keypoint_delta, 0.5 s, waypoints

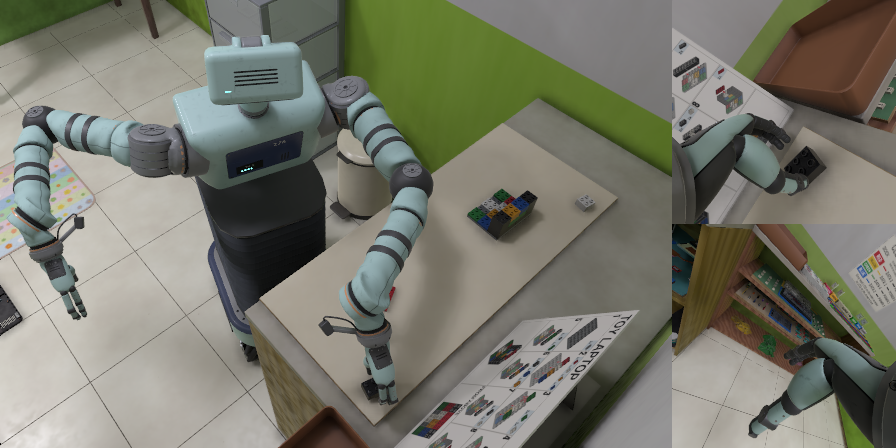R -577 1069 603, 0 100 0, 41 0 -91, 81, tips 13 -10 103, 18 89 104, 3 90 105. L 81 1023 383, 0 100 1, -43 -1 90, 47, tips 13 -10 104, 20 -69 105, 6 -69 105. Base. Camera 1892, 0 80 60, 100 0 0

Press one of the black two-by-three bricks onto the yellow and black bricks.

R500500500 L498516505504500493498500509t501497500i500504500m500503500 B500500500
